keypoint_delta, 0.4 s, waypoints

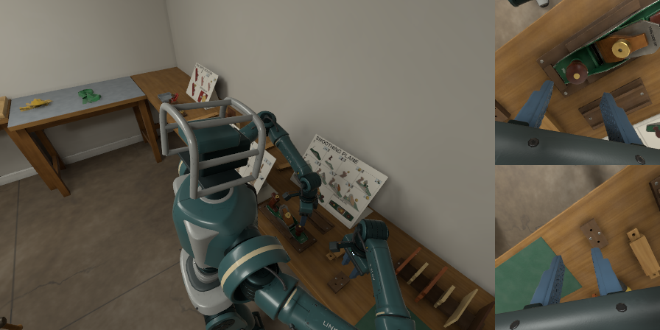R 334 757 374, -2 100 0, -24 -1 97, 35. L 238 829 636, 1 100 0, 18 0 98, 60. Base. Camera 1826, 0 65 76, 100 0 0

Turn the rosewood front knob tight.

R500500500 L500481500500500500500500500 B500500500
